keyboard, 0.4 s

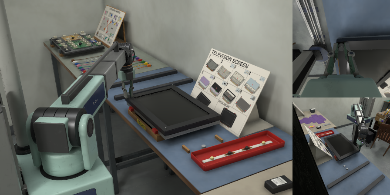R -136 744 1751, 0 100 0, 91 0 42, 17. Base. Camera 1632, -3 40 92, 100 6 0

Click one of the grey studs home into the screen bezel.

> f3 z19
